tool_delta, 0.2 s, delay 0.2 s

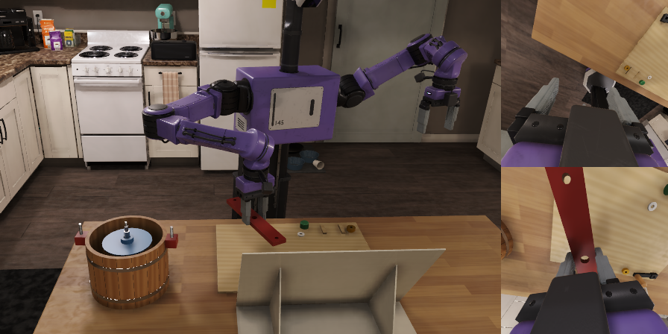R 29 667 1135, 0 100 0, 87 0 49, 40. L 574 472 1368, 0 100 0, -93 0 -37, 94. Base. Camera 1695, 1 41 91, 100 -3 0

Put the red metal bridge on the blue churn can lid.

R521386435501500454494 L500500500500500500500 B500500500
